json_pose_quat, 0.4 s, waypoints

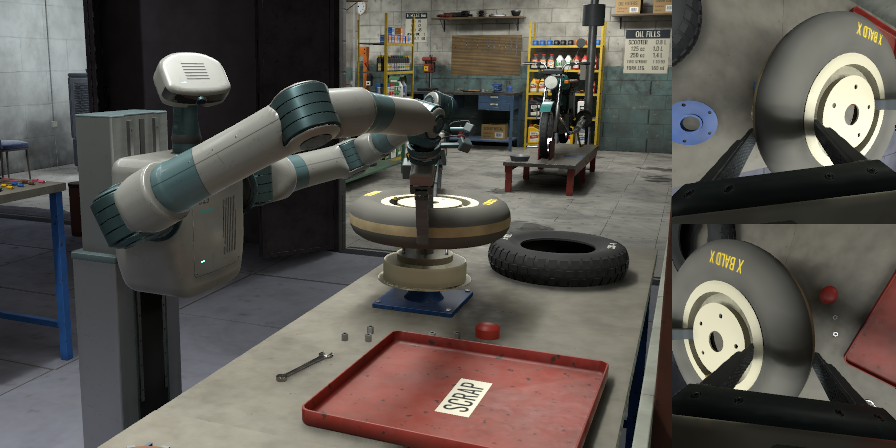R 539 202 999, -9 40 -91, 19 -89 -41, 103. L 473 477 998, 9 -41 -91, 19 -89 42, 102. Base. Camera 1064 -1474 1354, -40 90 -20, 91 40 0
{"right": {"position": [0.539, 0.202, 0.999], "rotation": [0.207, -0.973, -0.103, 0.024], "gripper": 0.103}, "left": {"position": [0.473, 0.477, 0.998], "rotation": [0.212, 0.971, 0.105, 0.024], "gripper": 0.102}, "base": [0.000, 0.000, 0.000]}

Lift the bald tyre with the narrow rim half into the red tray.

{"right": {"position": [0.598, 0.042, 1.005], "rotation": [0.208, -0.976, -0.061, 0.011], "gripper": 0.063}, "left": {"position": [0.561, 0.323, 1.005], "rotation": [0.208, 0.976, 0.058, 0.013], "gripper": 0.062}}
